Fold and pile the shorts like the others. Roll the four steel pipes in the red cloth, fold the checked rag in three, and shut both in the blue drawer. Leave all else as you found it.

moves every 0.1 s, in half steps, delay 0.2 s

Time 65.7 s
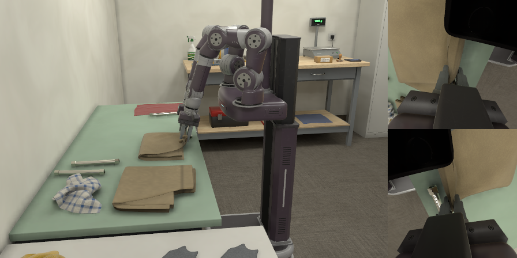C518 R484641668474597498404474492013e525523686 L486640635474597498596526508021e529523622

R512498501500500491514 L510502502502500490514
R514498502499500489500 L512500501501502488500
R514498502501500488500 L513500500501502488500
R517498502502500490500 L517500502502500490500
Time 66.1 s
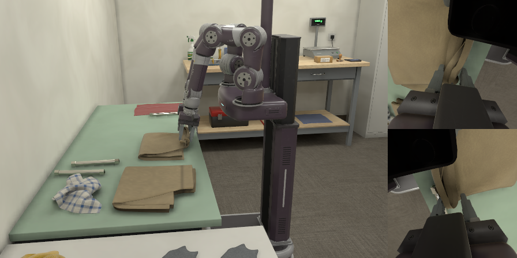C518 R486640668480598498402480492041e521520684 L488640635480598498598520508040e524520624

R522498502502500490500 L522502502502500490500
R526498502501500488500 L528500501501500488500
R530498502501500488500 L530500502501500488500
R531500504502500490500 L533502503502500490500
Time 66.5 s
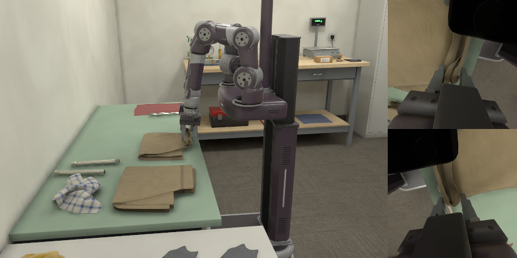C518 R490640669488599499401488492041e516517681 L491640636488599499599512508040e518518627

R533498503502500490500 L533502503502500490500
R530498502500500491500 L532502501500500491500
R529498503500500491500 L528502501501500493500
R522498502 L523500501502500495500
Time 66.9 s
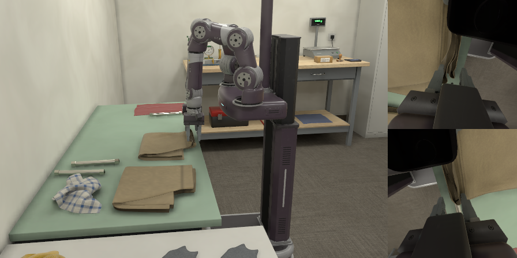C518 R497639669495600500400495492041e511514677 L498641636496600499600504508040e513516630

R514496502500500496503 L517498502500500496503
R510488502 L510492502
R507480501 L506482499
R504470500 L504470500
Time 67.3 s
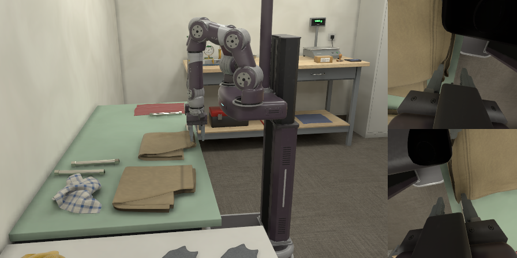C518 R500639670500600500400500492044e509513675 L502641637500600499600500508043e511515632

R504462500500500500504 L503460501500500500504
R503460501 L503456501
R503462501 L503458501500500500503
R503470501 L503466501
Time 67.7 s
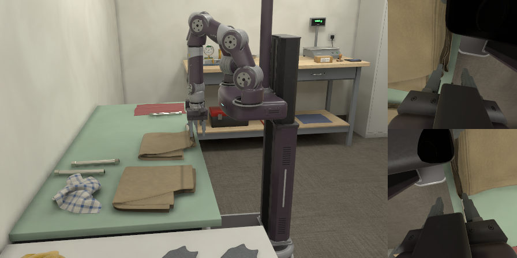C518 R501632669500600499400499492048e509507675 L502634637500600499600500508047e511509633

R500480500500498500505 L502476499
R493490499 L495488496
R486496498501500502500 L485496492500500500504
R471498497 L469500484
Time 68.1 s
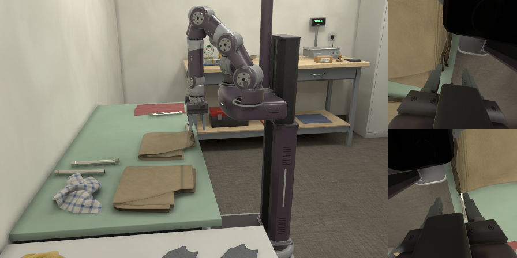C518 R501626670499600499400499491053e509500675 L502627636499600499600501508050e512502632

R457498495500500500504 L458498477
R444500493e483510516 L444498471e487508462
R432498491e495516525 L431496466502500499504e493510456
R430498491e488520524 L429498463e490514455
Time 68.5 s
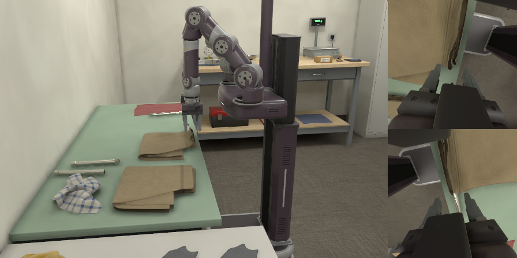C518 R493626669498600500400498491057e505500675 L495627632499600499600501507054e507502629

R422494489499500498505 L425496460500500500503e476514463
R416500490 L416500456e469518467
R414500491 L412500453e469524467
R417500492 L415500454
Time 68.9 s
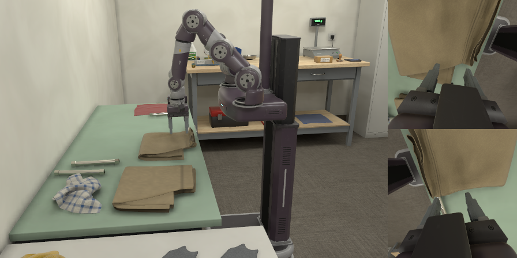C518 R477626667500600500400500492062e501504678 L479627624501600500600499508061e503505620

R418500491499500503504 L419500457499500503504
R424498492 L423498461
R431498493 L431498464
R441500495 L440498468
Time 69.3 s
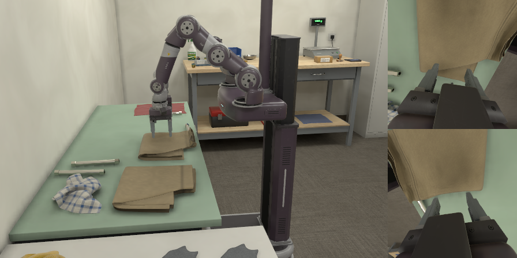C518 R458627665500600500400500492066e494510679 L460627615500600501600500508065e497510613

R453500496500500500505 L452500473498500501505
R467498497 L466498482
R478498498 L478498489
R493498499499500503500 L491498496
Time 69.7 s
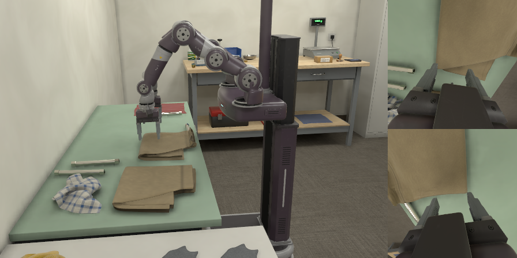C518 R446627664501600500400501492071e489516680 L448627609501600500600499508070e492516609

hold
R503498501
hold
hold
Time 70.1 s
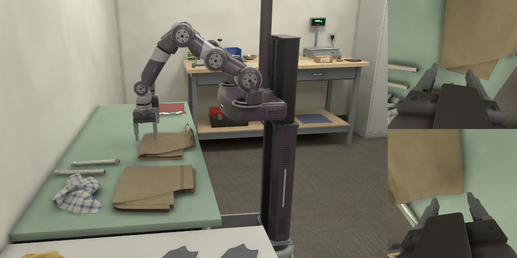C518 R444627664500600500400499492071e488517680 L446627608500600500600500508070e491517608

hold
R500502500501500497500 L500502500
R500508500501500497497 L499508503501500497497
R497516499500502496500 L496516505501502493500
R495524498500502491500 L494520505500502491500
R494528497501502488500 L494526505500502491500
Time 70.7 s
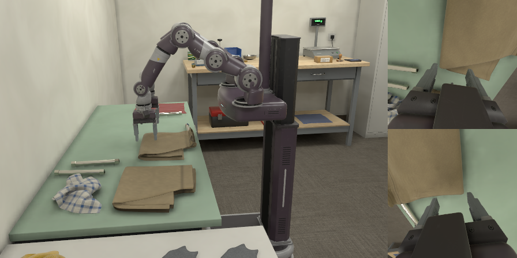C518 R444628664501600500400501492068e487518679 L446628608501600500600499508069e490519608

R494530497502504490500 L494530505502502490500
R495530496502504490500 L494530505502502490500
R496530497500502491497 L496528505501502493500
R497528499499502494500 L496524505500502496497
